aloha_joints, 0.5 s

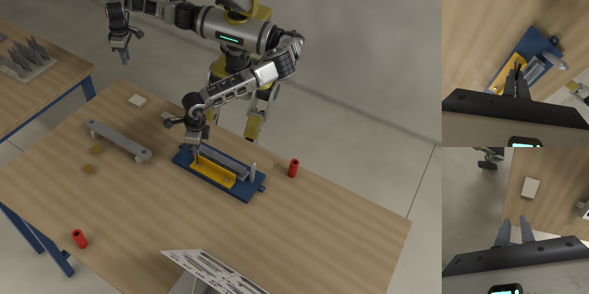R joints 106 88 -81 125 -75 110 -70, 299 -360 172, 0 0 -100, 94 34 0, 20. L joints 115 11 -124 65 125 -77 148, 545 85 118, 0 0 -100, -96 -27 0, 4. Torso joints 362. Base. Camera 1251 502 1119, -58 -27 -77, -43 90 1
[2.008, 0.189, -2.173, 1.128, 2.189, -1.340, 2.578, 0.04, 1.858, 1.528, -1.421, 2.179, -1.301, 1.918, -1.216, 0.19, 0.362, 0.000, 0.000, 0.000]

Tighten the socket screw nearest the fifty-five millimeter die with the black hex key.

[1.974, 0.210, -2.120, 1.136, 2.134, -1.355, 2.241, 0.00, 1.858, 1.528, -1.422, 2.178, -1.301, 1.917, -1.216, 0.19, 0.362, 0.000, 0.000, 0.000]
